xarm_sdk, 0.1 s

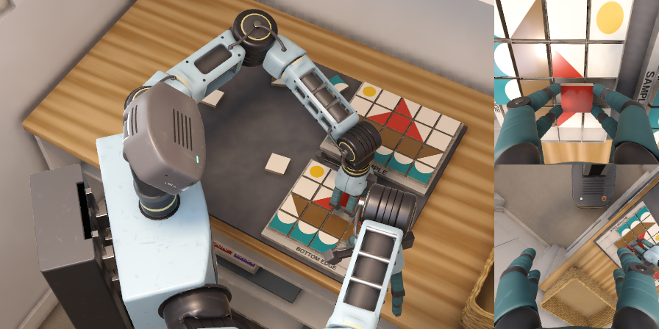R 372 -175 335, 0 0 -100, 0 100 0, 112, tips 19 -66 131, 19 66 131, -19 66 131, -19 -66 131. L 457 134 53, 0 1 -100, 71 70 0, 41, tips 18 29 131, 19 -28 131, -19 -28 131, -19 29 131. Base. Camera 76 -668 1509, 10 54 -83, 97 -24 -4
right.set_servo_cartesian([371.9, -175.1, 334.8, 179.9, -0.1, -180.0])
right.set_gripper_position(850)
right.move_thumb(18.6, -65.8, 131.2)
right.move_index(18.6, 65.7, 131.2)
right.move_middle(-18.6, 65.7, 131.2)
right.move_ring(-18.6, -65.7, 131.2)
left.set_servo_cartesian([457.2, 134.4, 53.0, 179.8, -0.2, 134.6])
left.set_gripper_position(315)
left.move_thumb(18.5, 29.2, 130.7)
left.move_index(18.6, -28.4, 130.7)
left.move_middle(-18.6, -28.3, 130.8)
left.move_ring(-18.6, 29.2, 130.8)
base.move(0.0, 0.0, 0.0)

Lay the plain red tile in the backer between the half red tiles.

right.set_servo_cartesian([371.9, -175.3, 334.8, 179.9, -0.1, -180.0])
left.set_servo_cartesian([456.2, 135.7, 45.8, 179.8, -0.2, 134.6])
left.set_gripper_position(201)
left.move_thumb(18.5, 16.9, 128.0)
left.move_index(18.6, -8.5, 124.9)
left.move_middle(-18.6, -8.4, 125.7)
left.move_ring(-18.6, 9.0, 125.0)
base.move(0.0, -0.1, 0.0)
